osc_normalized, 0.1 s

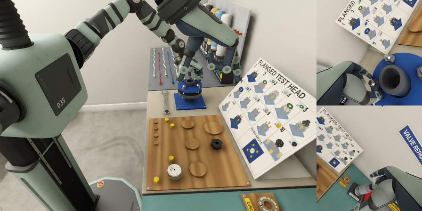R 509 -104 427, -1 0 -100, 100 1 -1, 61, tips 13 -11 103, 13 89 104, 5 37 62, -9 34 56. L 531 478 113, 0 0 -100, -100 7 0, 22, tips 13 -15 104, 13 -63 105, 5 -36 62, -8 -34 55. Base. Camera 464 -390 573, -14 79 -59, 99 13 -6

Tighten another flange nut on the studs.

[0.000, 0.000, 0.000, 0.000, 0.000, 0.000, -0.50, 0.000, 0.000, 0.000, 0.000, 0.000, 0.000, 0.000, 0.000, 0.000, 0.000, 0.000, 0.000, 0.000, 0.000, 0.000, 0.000, 0.000, -0.005, 0.45, 0.000, 0.000, 0.000, 0.000, 0.000, 0.000, 0.000, 0.000, 0.000, 0.000, 0.000, 0.000, 0.000, 0.000, 0.000]
